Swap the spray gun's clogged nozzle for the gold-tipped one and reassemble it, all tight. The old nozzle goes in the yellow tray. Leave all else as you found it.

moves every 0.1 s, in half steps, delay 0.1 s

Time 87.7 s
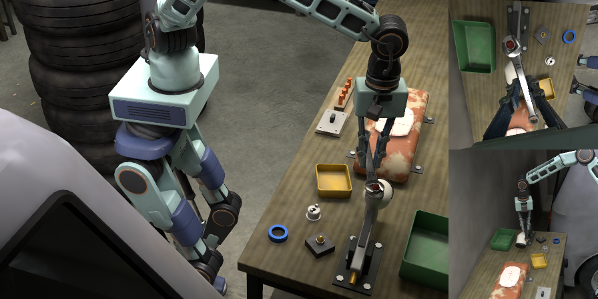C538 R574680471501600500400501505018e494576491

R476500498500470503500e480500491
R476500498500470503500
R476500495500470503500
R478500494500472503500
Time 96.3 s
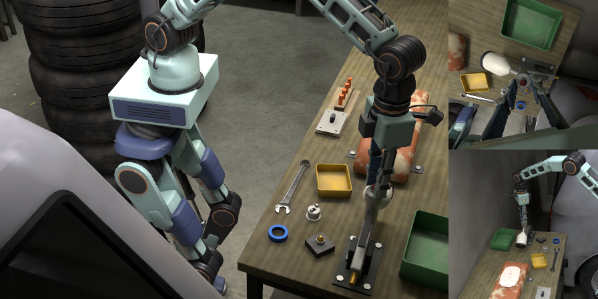C538 R574680450500600500513500401031e517577508

hold
hold
hold
hold
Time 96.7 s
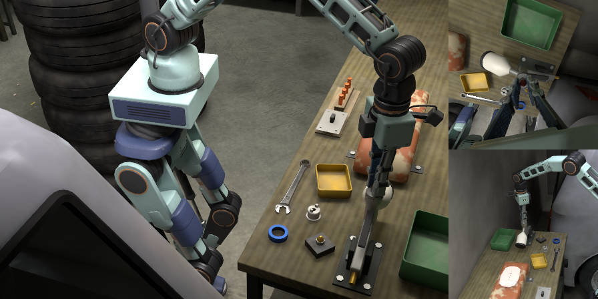C538 R574680450500600500513500401016e517577508

hold
hold
hold
R500500500500474500500
R500500500500444500500
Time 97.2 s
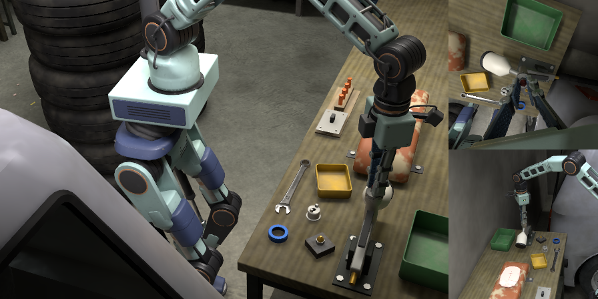C538 R574680450500600500515500401016e516577508

R500500500500420500500e481498483
R500500500500404500500
R500500500500396500500
R500500500499396501500
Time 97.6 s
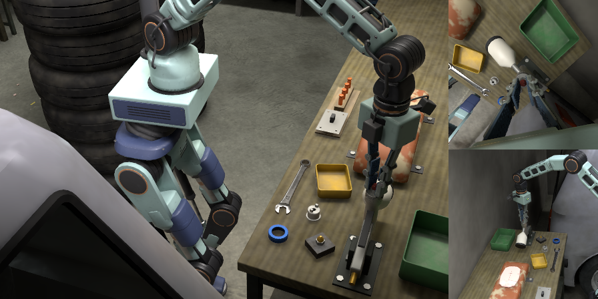C538 R574680450500600500571500429016e513577504

R500500500499396501500
R500500500500394500500
R500500500500396500500e479504475
R500500500499396501500
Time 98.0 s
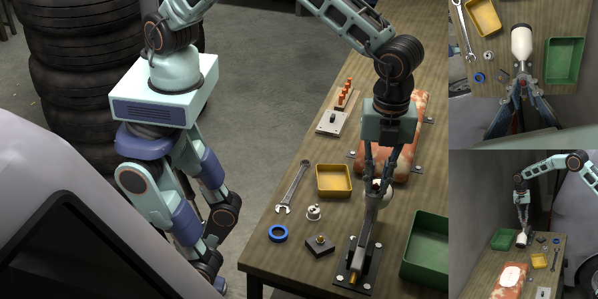C538 R574680450500600500600500501016e509577500

R500500500500398503500
R500500500500396503500
R500500500500396500500
R500500500500396500500
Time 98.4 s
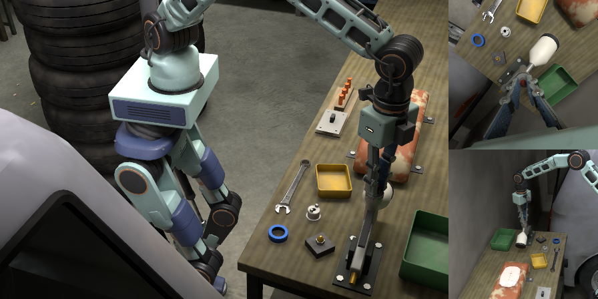C538 R574680450500600500570500571016e505578496

R500500500499396501500e484510477
R500500500499396501500
R500500500499394501500
R500500500499396501500
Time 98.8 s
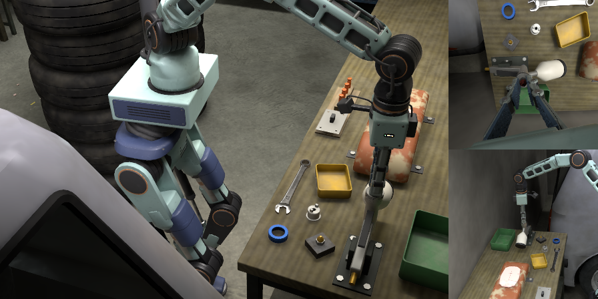C538 R574680450500600500499500600016e501580491

R500500500499396501500
R500500500499396501500
R500500500500394503500e484518477
R500500500500394503500
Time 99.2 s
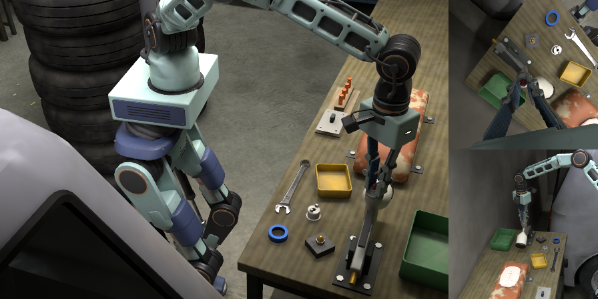C538 R574680450500600500429500570016e498583487

R500500500500394500500
R500500500500398500500
R500500500501398501500
R500500500501394501500
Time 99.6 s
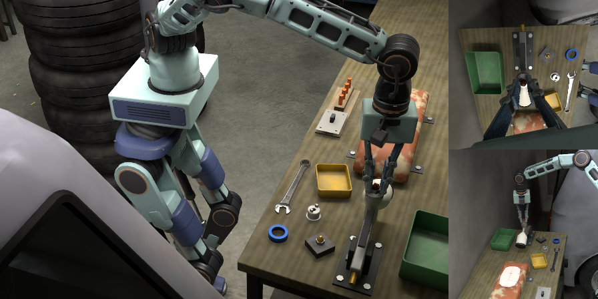C538 R574680450500600500400500499016e495586483

R500500500500394503500e486524477
R500500500499400501500
R500500500500412500500
R500500500500434500500
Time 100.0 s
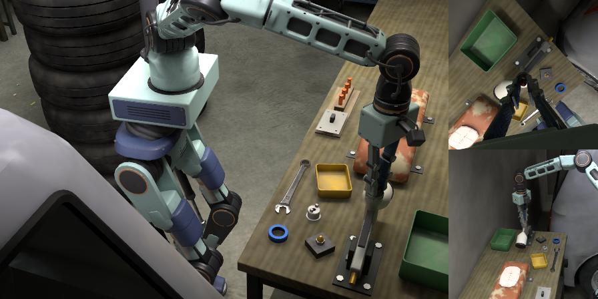C538 R574680450500600500429500429016e493590479

R500500500500464500500
R500500500500488500500
hold
hold
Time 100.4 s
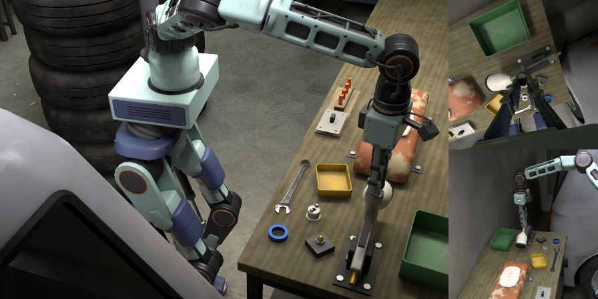C538 R574680450501600500447500415016e492591478

R500500500500500500512
hold
hold
hold
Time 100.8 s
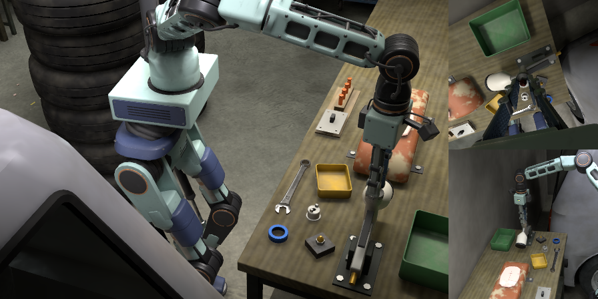C538 R574680450501600500447500415028e492591478

R500500500500514500500
R500500500500542500500
R500500500500570500500
R500500500500592500500
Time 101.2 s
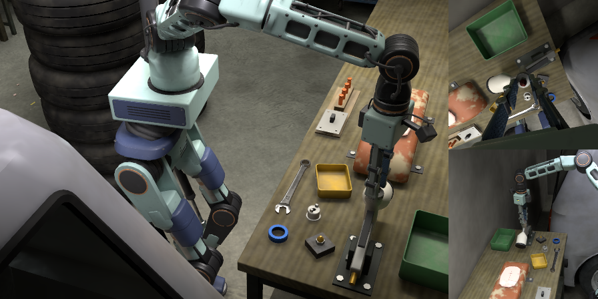C538 R574680450500600500431500428028e493589480

R500500500500604500500e512484516
R500498500500608500500
R500500500500610500500
R500500500499608499500
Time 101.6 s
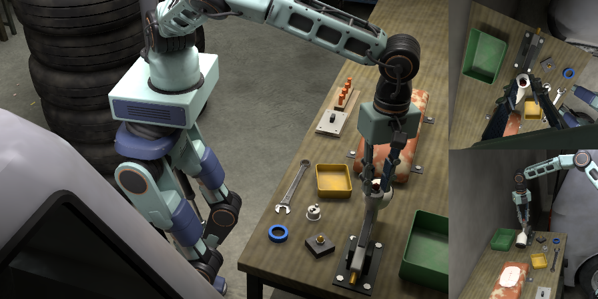C538 R574680450500600500400500498028e496585484

R500500500499608499500
R500500500501610499500e511488517
R500500500501612499500
R500500500500608500500
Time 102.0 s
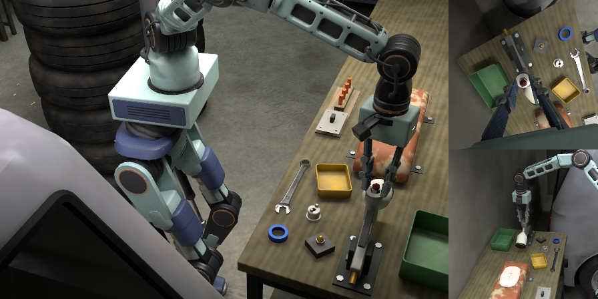C538 R574680450500600500431500572028e499582488

R501498501500610500500
R500500500500610500500
R499500499499608499500e512490519
R500500500499612499500
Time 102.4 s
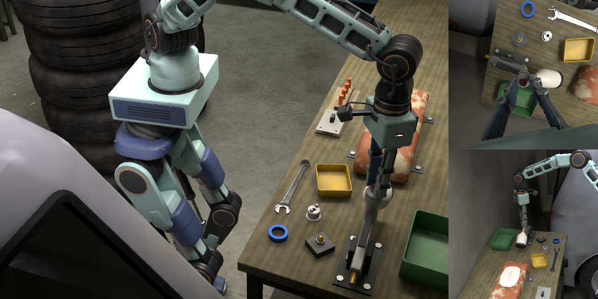C538 R574680450500600500506500600028e503579493

R500500500500610500500
R500498500501610499500
R500500500501612499500
R500500500500610500500
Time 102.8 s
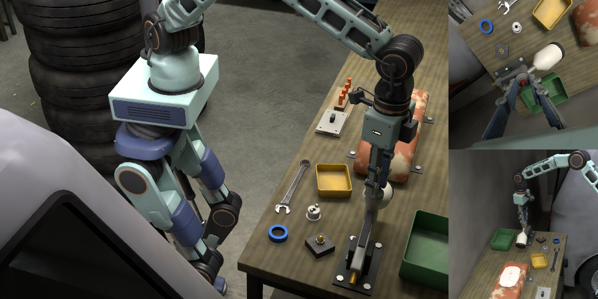C538 R574680450500600500578500563028e507578498

R501500501500610500500e515494516
R500500500499610499500
R499500499499608499500
R500500500500608500500
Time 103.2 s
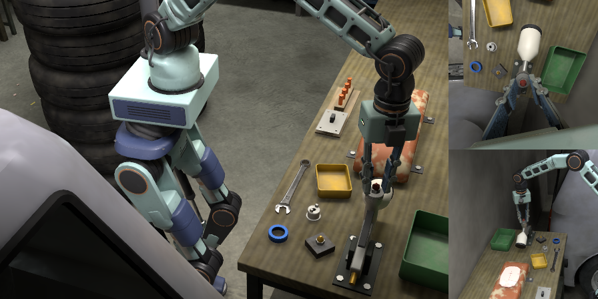C538 R574680450500600500599500485028e510577502

R501500501501610499500
R500500500501610499500
R499500501500608500500
R500500500500610500500
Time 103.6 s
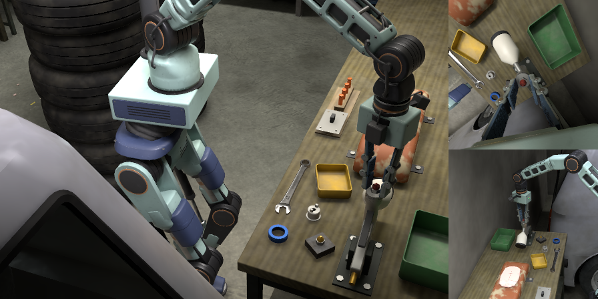C538 R574680450500600500556500417028e515577506

R500502500500608500500e514502514
R500500500500610500500
R500500500500602500500
R500500500500582500500
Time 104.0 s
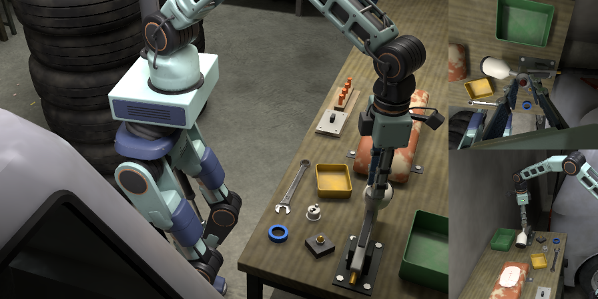C538 R574680450500600500479500402028e518577510

R500500500500556500500
hold
R500500500500504500500
hold
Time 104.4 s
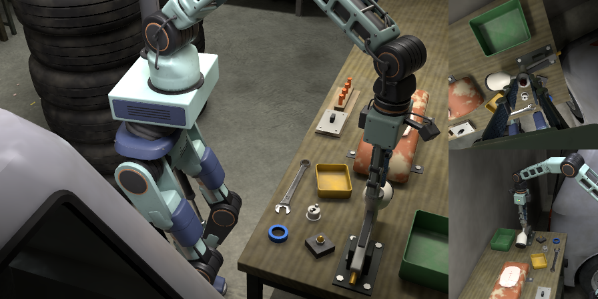C538 R574680450500600500447500415028e520577511

R500500500500500500472
hold
hold
hold
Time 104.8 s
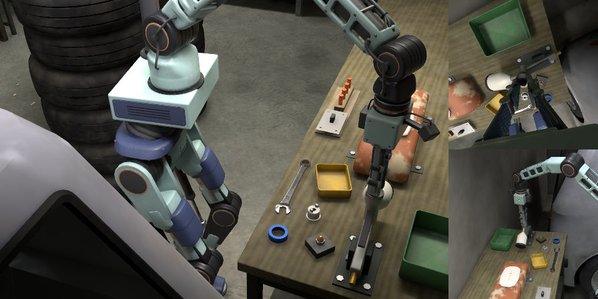C538 R574680450500600500447500415017e520577511

hold
hold
R500500500500486500500
R500500500500458500500
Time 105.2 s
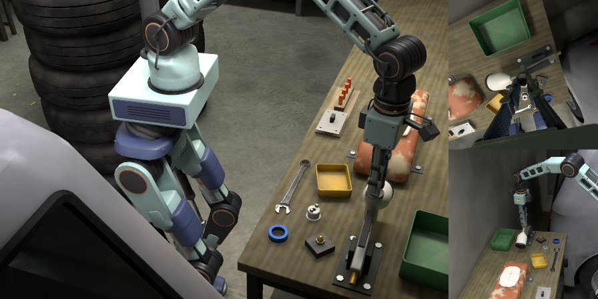C538 R574680450500600500451500413016e519577511

R500500500500430500500
R500500500500410500500
R500500500500396500500
R500500500500390500500e476496478
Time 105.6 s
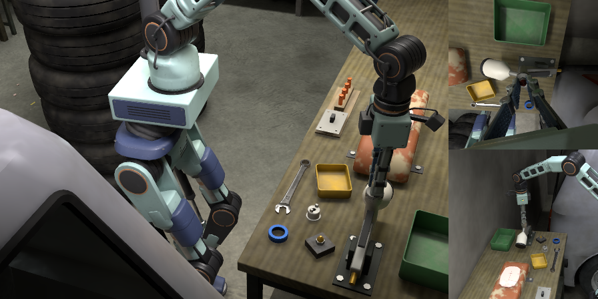C538 R574680450500600500514500401016e517577508

R500500500499392501500
R500500500500390500500
R500500500500390500500
R500500500500392500500
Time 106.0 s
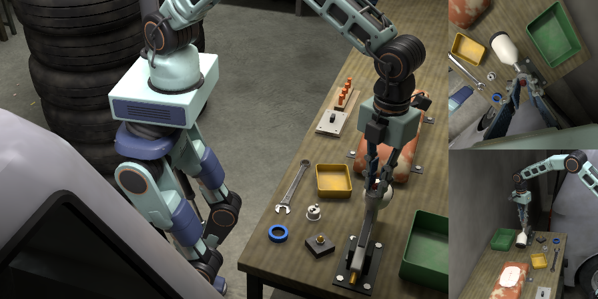C538 R574680450500600500582500443016e512577504

R500500500500392500500
R500500500500392500500e478504477
R500500500499390501500
R500500500499390501500
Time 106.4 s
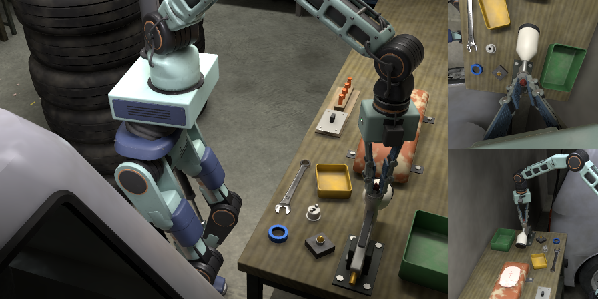C538 R574680450500600500598500521016e508577499

R500500500500392500500
R500500500501390501500
R500500500500392503500e482510476
R500500500499390501500
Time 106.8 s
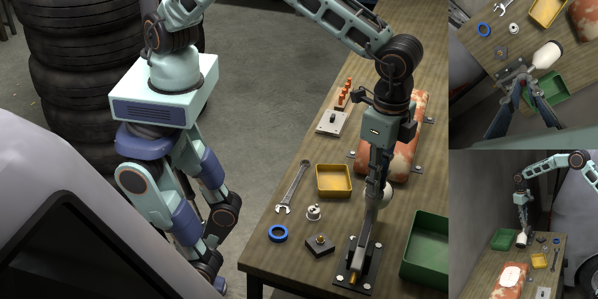C538 R574680450500600500552500586016e504579495

R500500500500390500500
R500500500499392501500
R500500500499390501500
R500500500500390500500
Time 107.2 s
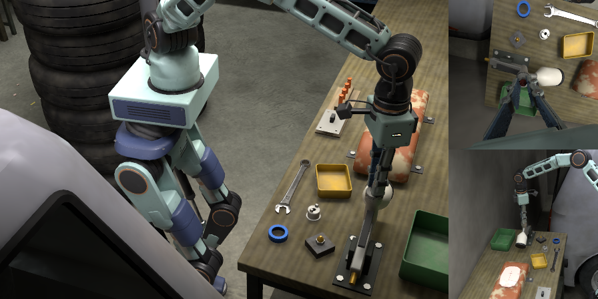C538 R574679450500600500472500596016e501580491

R500500500500390500500e482516476
R500500500499390501500
R500500500499392501500
R500500500500392503500
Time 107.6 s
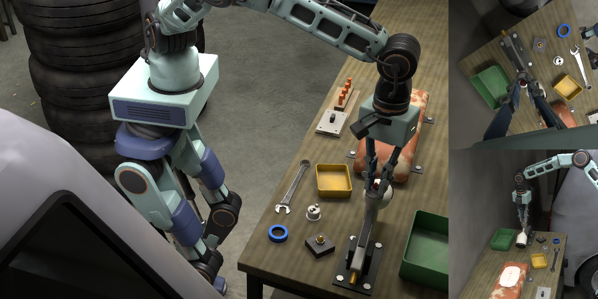C538 R574679450500600500410501545016e497583486

R500500500500390503500
R500500500501388501500e484522477
R500500500501390501500
R500500500500392500500
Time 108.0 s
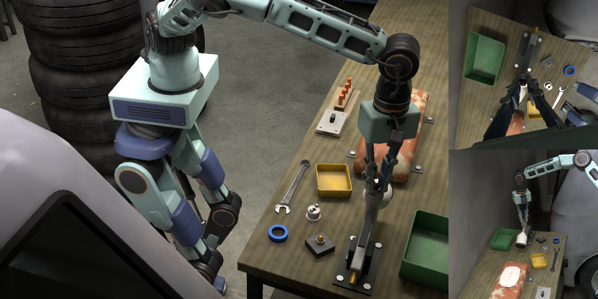C538 R574679450500600500407500464016e494588482

R500500500500402500500
R500500500499418501500
R500500500499444501500e495514489
hold
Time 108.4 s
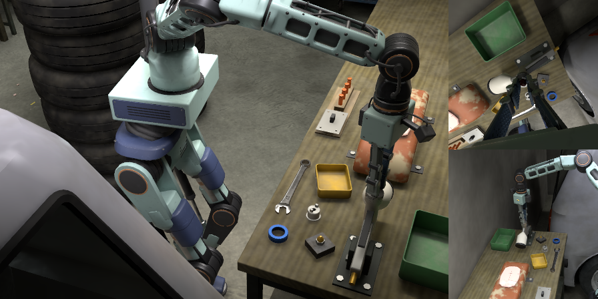C538 R574679450500600500444500417016e492591479

R500500500500494500500
hold
hold
R500500500500500500512
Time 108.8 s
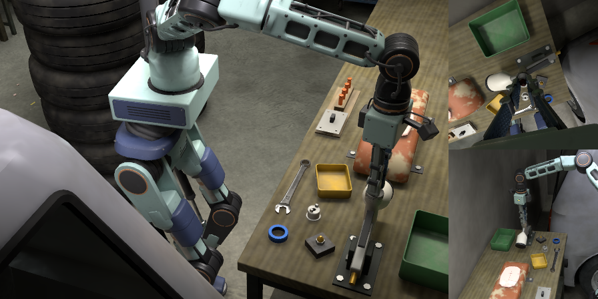C538 R574679450500600500446500416016e492591478

hold
hold
hold
R500500500500516500500
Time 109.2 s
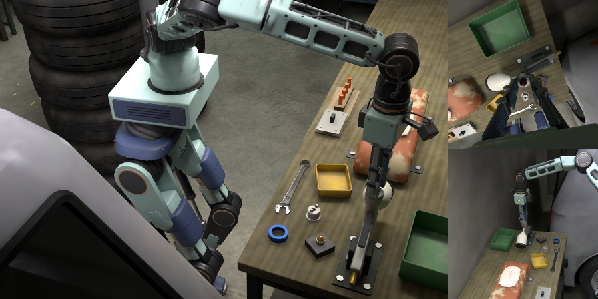C538 R574679450501600500446500416028e492591478

R500500500500542500500
R500500500500570500500
R500500500500592500500
R500500500500604500500
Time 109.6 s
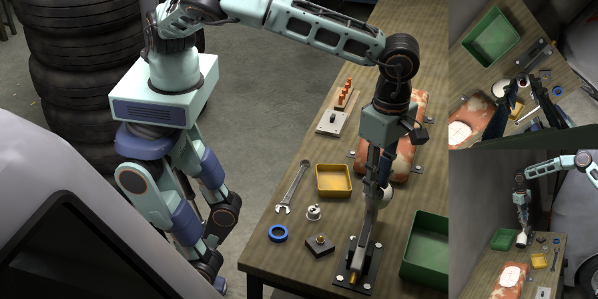C538 R574679450500600500413500451028e494588481

R500498500500610500500
R500500500500608500500e510486516
R501500499499610499500
R500502500499608499500
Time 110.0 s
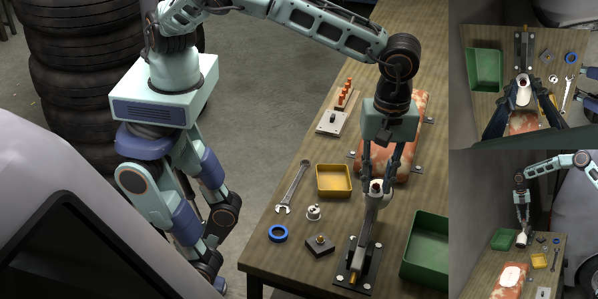C538 R574679450500600500405500530028e497585485

R499500501501610499500
R500498500501610499500
R500498497500612500500
R501500501500610500500e514490517
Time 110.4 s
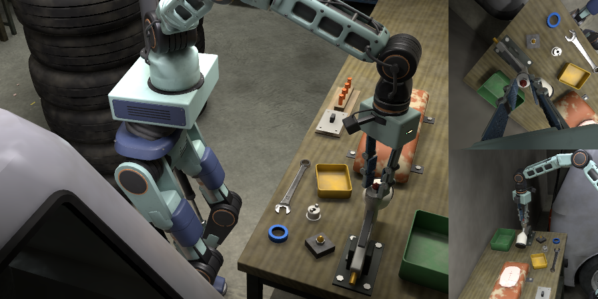C538 R574679450500600500458500591028e501581490

R500500500499610499500
R499500499499608499500
R501500501501610499500
R501500501501610499500
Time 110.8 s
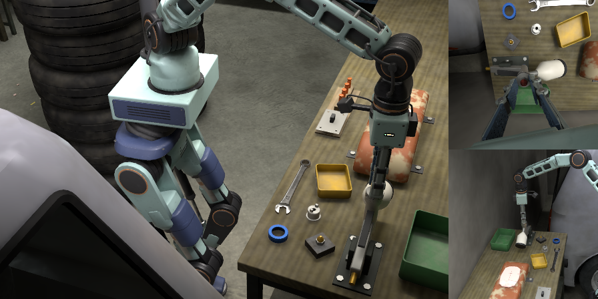C538 R574680450500600500538500592028e504579494

R499500499500608500500
R499500501500608500500
R500500500500610500500e514496517
R500500500500612500500
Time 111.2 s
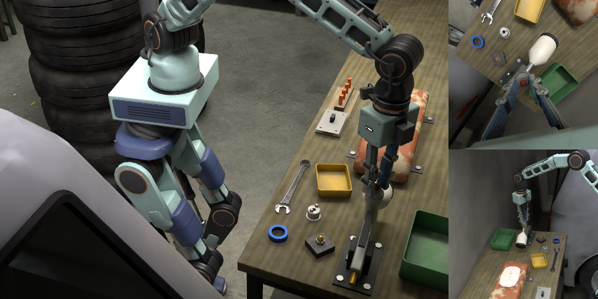C538 R574680450500600500594500534028e508577499

R500500500499610499500
R501500501499610499500
R500500500501608499500
R500500500501608499500
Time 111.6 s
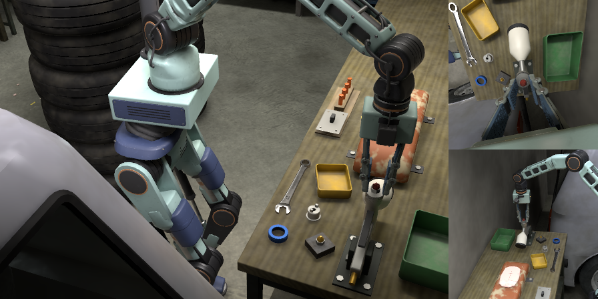C538 R574679450500600500589500454028e512577503

R500500500500608500500
R500500500500608500500e515500516
R500500500500610500500
R497500500500610500500
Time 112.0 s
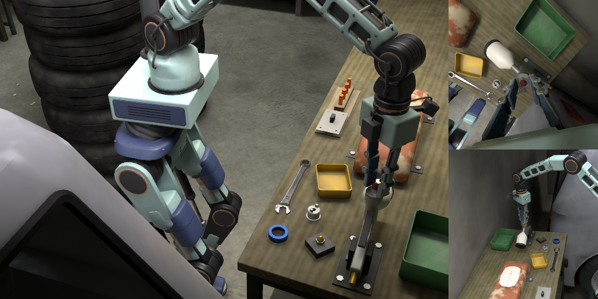C538 R574679450500600500526500403028e515577507

R501500501500608500500
R501500501500600500500
R500500500499584499500
R500500500499554499500
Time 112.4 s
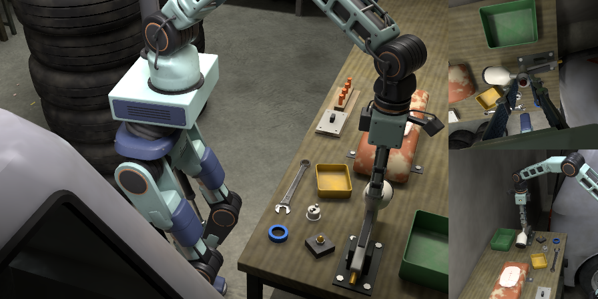C538 R574680450500600500455500411028e519577511

R500500500500524500500
hold
R500500500500500500500
R500500500500500500472
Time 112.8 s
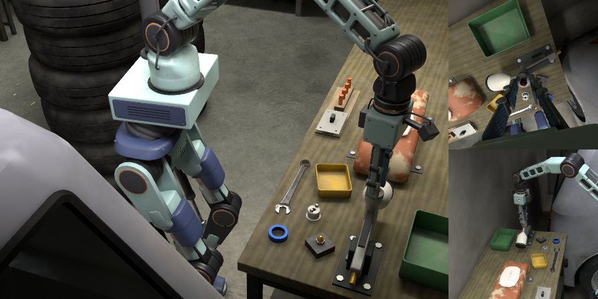C538 R574680450500600500446500416028e520577512

hold
hold
hold
hold
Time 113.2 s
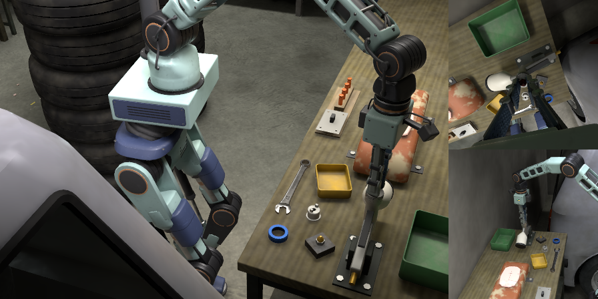C538 R574680450500600500446500416016e520577512

hold
R500498500500484500500
R500498500500458500500
R500498500500432500500e482496484
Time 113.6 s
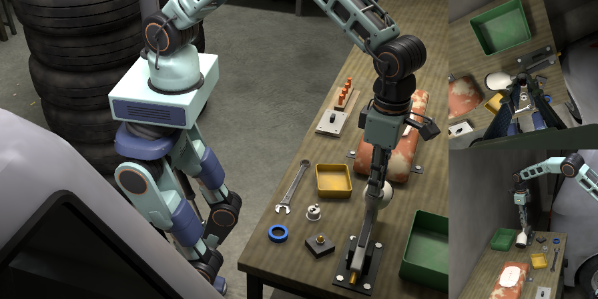C538 R574680450500600500458500409016e519577511

R500498500500408500500
R500498500500394500500
R500498500500392500500
R500498500499390501500
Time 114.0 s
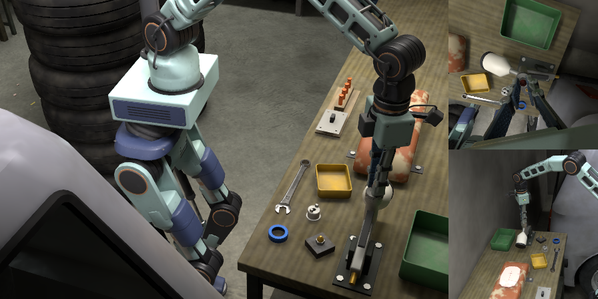C538 R574680450500600500531500405016e515577507

R500498500499390501500
R500498500500388500500
R500498500500390500500e477500475
R500498500500390500500
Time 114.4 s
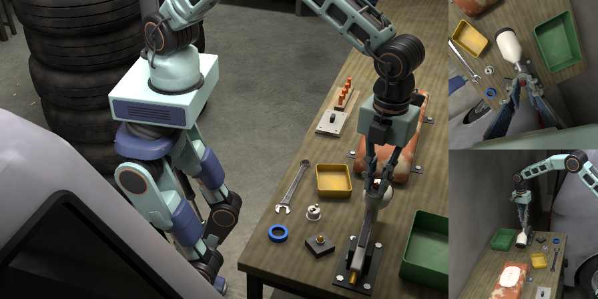C538 R574680450500600500591500459016e511577503

R500498500500392500500
R500498500499390501500
R500498500499390501500
R500498500500390503500
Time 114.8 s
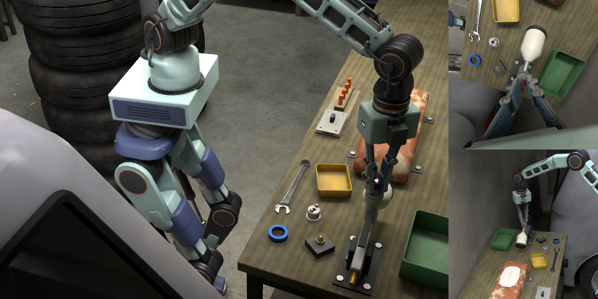C538 R574680450501600500592500539016e507577499

R500498500500390503500e482510476
R500498500499390501500
R500498500500390500500
R500498500499388501500
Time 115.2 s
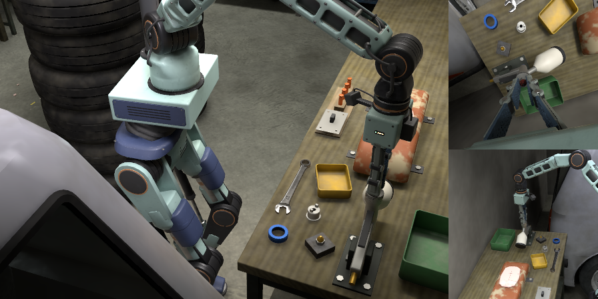C538 R574679450500600500533500594016e503579494

R500498500499392501500
R500498500500392503500
R500498500499390501500e482514476
R500498500500390500500
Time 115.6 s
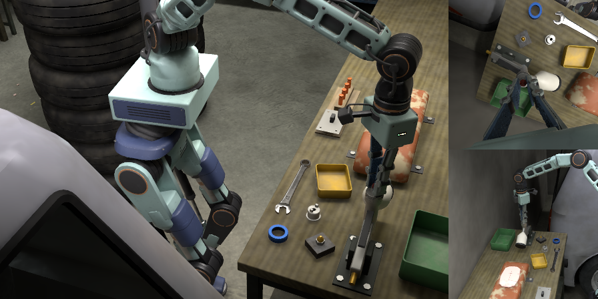C538 R574679450500600500453500588016e500581489

R499498499501390501500
R500498500499392501500
R500498500500390500500
R500498500501388501500
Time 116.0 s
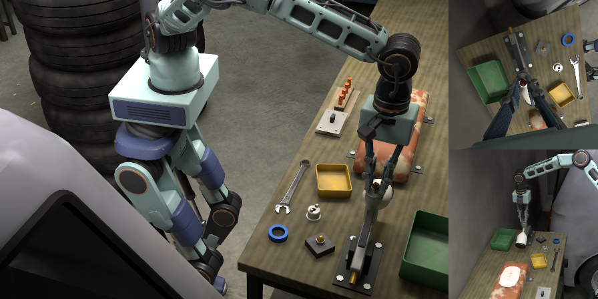C538 R574679450500600500403500526016e497584485

R500498500499390501500e486520477
R500498500499392501500
R500496500501392501500
R500494500501402501500
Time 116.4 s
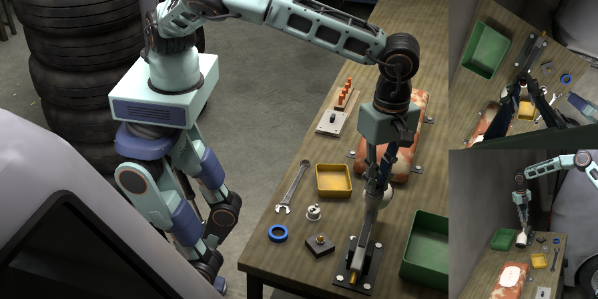C538 R574679450500600500416500447016e494589480

R500492500500418500500
R500492500500444500500
R500492500500474500500
hold
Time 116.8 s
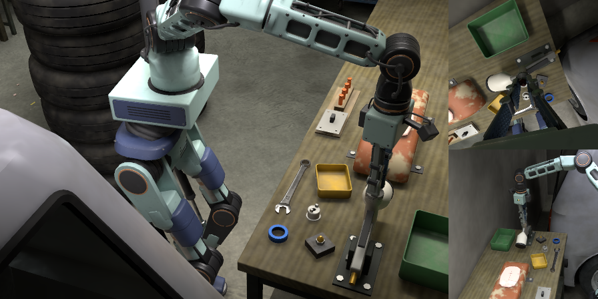C538 R574679450500600500446500416016e492591479

hold
R500492500500500500512
hold
hold
hold
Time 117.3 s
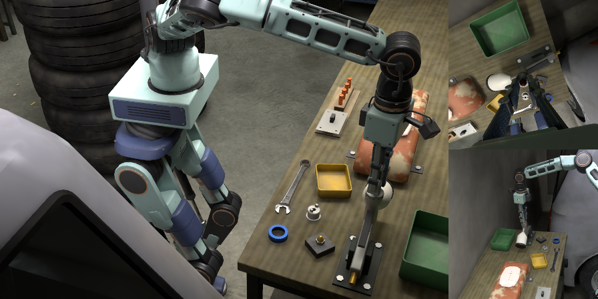C538 R574678450500600500446500416028e493590479

R499504501500514500500
R499502501500540500500
R500500500500568500500e505492509
R500500500500588500500
